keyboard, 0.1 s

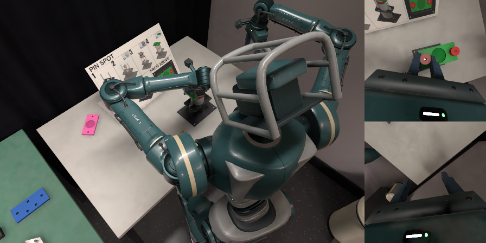R 311 740 900, -1 100 0, -26 0 97, 80. L 39 780 696, -17 85 50, 95 0 31, 25. Base. Camera 1767, 0 83 56, 100 0 0

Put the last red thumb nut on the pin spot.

L> x25
